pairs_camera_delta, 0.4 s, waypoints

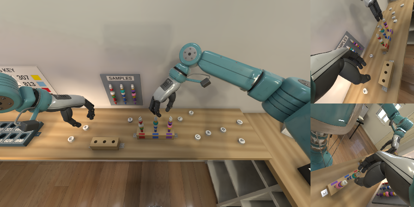R 31 30 483, 0 71 71, -89 33 -33, 26, tips 15 26 124, 24 67 126, 7 67 125. L -264 61 449, 0 71 71, -58 58 -58, 30, tips 15 -24 125, 24 -69 125, 6 -69 125. Base. Head 0 45. Camera 548, 0 -71 -71

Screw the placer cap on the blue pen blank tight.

R: position x=-22 y=+0 z=+2 rotation rx=+0.1 ry=-18.1 rz=-18.0 thumb thumb_x=+0 thumb_y=+0 thumb_z=+0 index index_x=+0 index_y=+0 index_z=+0 middle middle_x=+0 middle_y=+0 middle_z=+0 | L: position x=+0 y=+0 z=+0 grip=+1 thumb thumb_x=+0 thumb_y=+0 thumb_z=+0 index index_x=+0 index_y=+1 index_z=+0 middle middle_x=+0 middle_y=+0 middle_z=+0 | base forward=+0 left=+0 turn_left=+0.0
